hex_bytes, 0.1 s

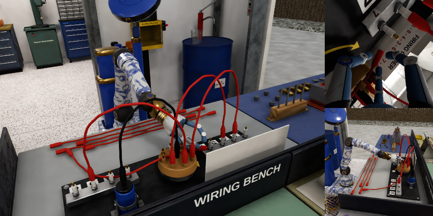R 105 507 710, 71 43 -56, 38 -90 -21, 40, tips 0 -27 146, 23 13 147, -26 15 147. Base. Camera 592, -2 45 89, 100 4 0

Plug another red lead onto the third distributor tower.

800800800800800800BB8800800800800800800800800800800800800
